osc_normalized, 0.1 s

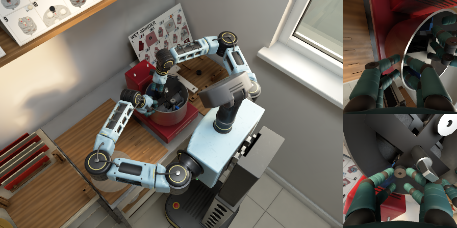R 475 -118 222, 17 10 -98, -49 87 0, 21, tips 19 -18 132, 19 19 132, -19 16 131, -19 -16 131. L 421 -11 212, -4 -46 -89, -8 -88 47, 0, tips 19 7 131, 19 -6 130, -19 -7 130, -19 7 130. Base. Camera -90 482 1311, 32 -41 -85, -78 -63 1

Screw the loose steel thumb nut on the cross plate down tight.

[0.003, -0.011, 0.001, 0.001, -0.001, -0.196, 0.94, 0.001, 0.047, -0.021, 0.000, -0.068, -0.037, 0.000, -0.068, -0.037, 0.000, 0.065, -0.037, 0.000, 0.000, 0.000, 0.000, 0.000, 0.000, 1.00, 0.000, 0.000, 0.000, 0.000, 0.000, 0.000, 0.000, 0.000, 0.000, 0.000, 0.000, 0.000, 0.000, 0.000, 0.000]
